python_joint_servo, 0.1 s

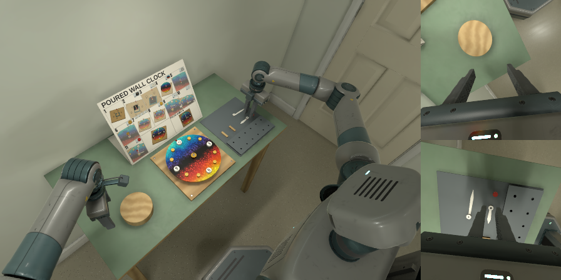R joints 71 65 -72 93 -98 91 119, 589 -489 33, 0 0 -100, -100 2 0, 23. L joints 106 49 -102 106 -80 87 -61, 586 285 155, 0 0 -100, -90 44 0, 80. Torso joints 650. Base. Camera 198 318 980, 35 -47 -81, -73 -68 8
right.servo_j([1.233, 1.132, -1.254, 1.631, -1.711, 1.588, 2.069])
right.gripper.move(0.023)
left.servo_j([1.845, 0.863, -1.787, 1.853, -1.405, 1.513, -1.056])
left.gripper.move(0.080)
torso.move(0.650)
base.move(0.000, 0.000, 0.000)

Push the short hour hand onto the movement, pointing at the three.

right.servo_j([1.221, 1.131, -1.258, 1.631, -1.717, 1.574, 2.069])
